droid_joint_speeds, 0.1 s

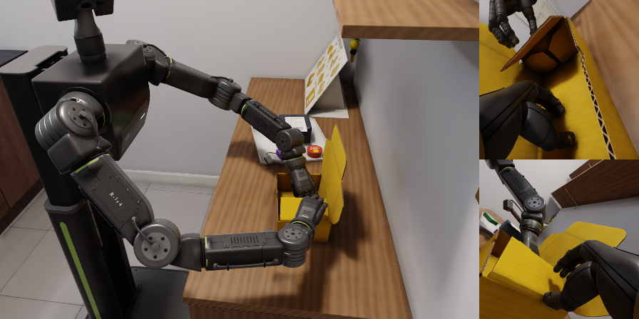R joints 38 22 -32 60 116 -58 -87, 602 -72 102, 22 65 -72, 22 69 69, 32, tips 12 16 105, 17 61 106, 3 61 105, -10 61 102, -23 63 92. L joints 56 27 -75 70 77 -43 -31, 582 67 15, 7 3 -100, -43 90 -1, 30, tips 13 -18 105, 18 -60 105, 4 -61 105, -11 -61 102, -23 -62 91. Torso joints 752. Base. Camera 526 -858 801, -12 82 -56, 99 13 -2

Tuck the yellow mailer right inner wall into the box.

[0.00, -0.12, 0.16, -0.30, 0.22, -0.23, -0.13, 0.79, 0.001, 0.011, 0.000, 0.000, 0.000, 0.000, 0.000, 0.000, 0.000, 0.000, 0.000, 0.000, 0.000, 0.000, 0.000, 0.00, 0.00, 0.00, 0.00, 0.00, 0.00, -0.01, 0.81, 0.000, 0.000, 0.000, 0.006, -0.010, -0.008, 0.000, 0.000, 0.000, 0.000, 0.000, 0.000, 0.000, 0.000, 0.000, 0.000, 0.000, 0.000, 0.00]
